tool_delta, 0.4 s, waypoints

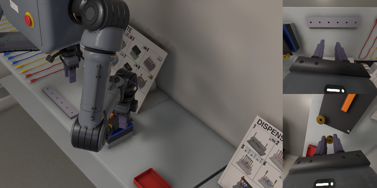R -11 1243 1307, 0 100 0, 29 0 96, 24. L -250 1251 1588, 0 100 0, -49 0 87, 36. Base. Camera 1381, 3 64 77, 100 -4 0

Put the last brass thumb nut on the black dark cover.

R500516494500501411476 L500501500 B500500500
